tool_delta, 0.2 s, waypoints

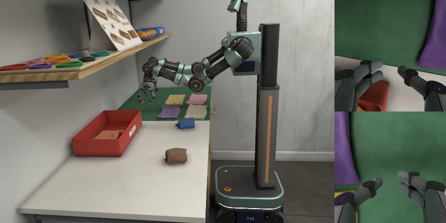R -165 511 1909, -20 98 -6, -98 -19 3, 24, tips 0 -21 146, 12 20 147, -12 20 147. L -179 511 1714, -19 98 10, 98 20 -9, 24, tips 0 22 145, 12 -20 146, -12 -20 146. Base. Camera 630, -2 32 95, 100 7 0

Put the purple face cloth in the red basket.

R495468515511500500501t500499500i500500500m500501500 L503527517489499504499t500500500i500499500m500500500 B500500500
